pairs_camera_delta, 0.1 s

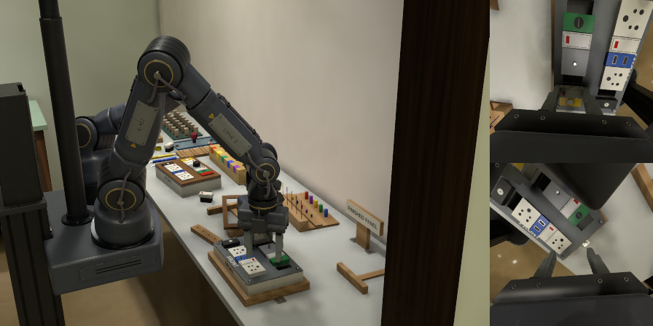R 45 215 1394, 2 93 36, 96 8 -27, 60. L 41 196 1560, 2 93 36, -91 16 -37, 43. Base. Camera 1576, -2 -93 -36

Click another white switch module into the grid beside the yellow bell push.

R: position x=+0 y=+0 z=+0 | L: position x=+0 y=+16 z=+7 grip=-10 | base forward=+0 left=+0 turn_left=+0.0
